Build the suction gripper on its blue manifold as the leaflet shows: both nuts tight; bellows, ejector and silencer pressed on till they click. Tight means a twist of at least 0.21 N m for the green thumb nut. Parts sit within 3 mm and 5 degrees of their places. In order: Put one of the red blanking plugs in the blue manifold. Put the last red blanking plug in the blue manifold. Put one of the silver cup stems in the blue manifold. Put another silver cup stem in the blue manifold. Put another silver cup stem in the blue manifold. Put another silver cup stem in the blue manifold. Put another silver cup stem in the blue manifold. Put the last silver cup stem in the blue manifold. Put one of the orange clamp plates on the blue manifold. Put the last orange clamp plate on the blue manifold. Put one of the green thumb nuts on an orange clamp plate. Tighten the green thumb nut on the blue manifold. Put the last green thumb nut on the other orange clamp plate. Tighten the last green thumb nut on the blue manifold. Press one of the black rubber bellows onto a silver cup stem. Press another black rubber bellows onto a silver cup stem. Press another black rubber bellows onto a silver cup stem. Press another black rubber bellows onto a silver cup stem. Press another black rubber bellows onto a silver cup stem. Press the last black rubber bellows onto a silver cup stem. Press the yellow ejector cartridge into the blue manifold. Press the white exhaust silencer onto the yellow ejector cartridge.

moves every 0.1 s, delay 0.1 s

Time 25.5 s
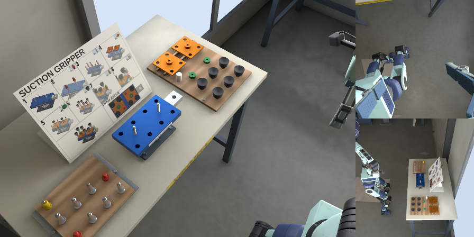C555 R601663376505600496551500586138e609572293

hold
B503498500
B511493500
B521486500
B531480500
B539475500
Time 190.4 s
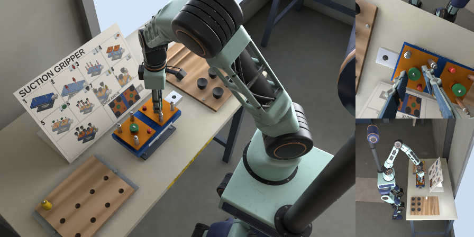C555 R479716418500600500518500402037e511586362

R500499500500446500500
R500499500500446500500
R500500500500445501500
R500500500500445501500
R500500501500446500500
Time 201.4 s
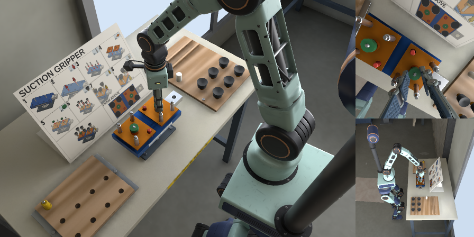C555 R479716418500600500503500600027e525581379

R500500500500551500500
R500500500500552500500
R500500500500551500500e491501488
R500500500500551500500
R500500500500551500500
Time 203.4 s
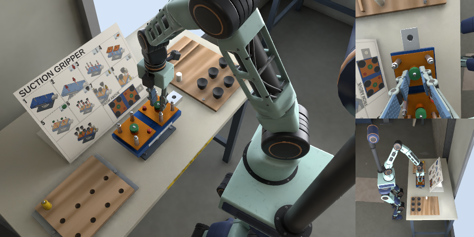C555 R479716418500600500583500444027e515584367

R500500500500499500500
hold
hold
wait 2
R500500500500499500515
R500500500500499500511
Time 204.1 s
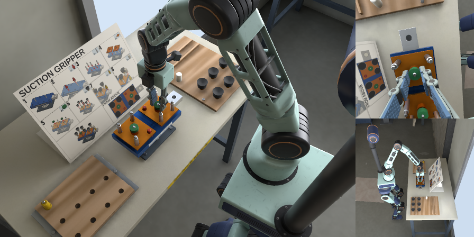C555 R479716418500600500583500444027e515584367

hold
hold
R500500500500498500500
R500500500500483500500
R500500500500465500500
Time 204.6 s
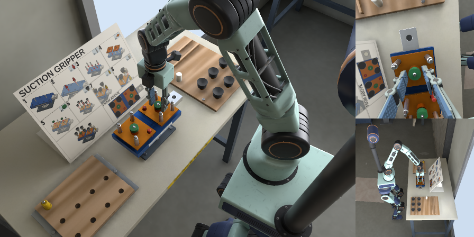C555 R479716418500600500586500449038e516583368

R500500500500455500500
R500500500500452500500
R500499500500451500500
R500499500500452500500
R500500500500452500500
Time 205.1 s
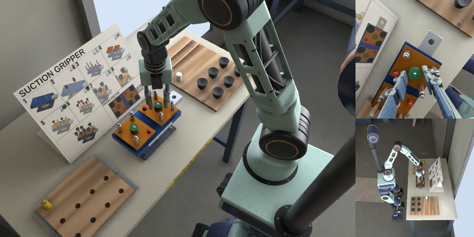C555 R479716418500600500595500531038e520582373

R500500500500452500500
R500500500500451501500
R500500500500452501500
R500500501500452500500
R500499500500454500500
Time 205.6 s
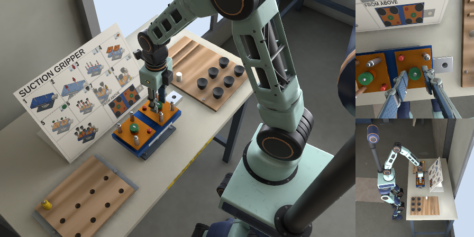C555 R479716418499600500534500594038e525581378

R500492500500468500500
R500481500500488500500
R500467500
R501457502500500500500
R511466511500496500500
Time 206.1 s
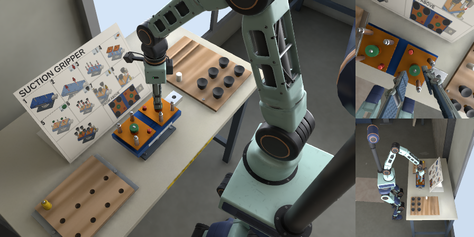C555 R479705419499600500496500600038e533577374

R523483523500490499500
R529499529500486499500
R529507530500483500500
R530512530500482500500
R530514530500483499500
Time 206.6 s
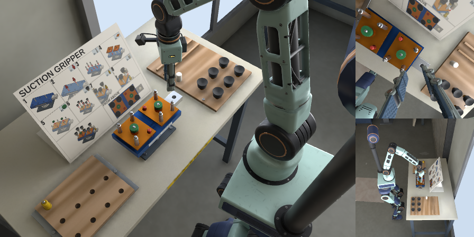C555 R492700432499600500473500596038e538577379

R529516530500483499500
R528517529501482500500
R527518528501482500500
R527520528501482500500
R526522527501482500500
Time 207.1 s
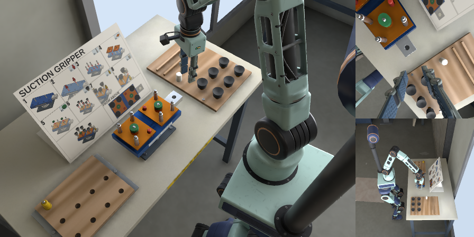C555 R508710448500600499443500582038e539581391

R526525526501483500500
R523528524501484499500
R519531521501487499500
R512528512501492500500
R505523504
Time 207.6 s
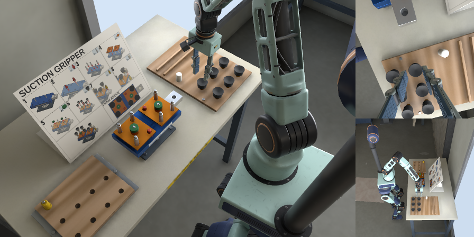C555 R520725461500600500422500563038e541590407

R501513500
R500505500
R500500500500500500500
hold
R500500500500500500518
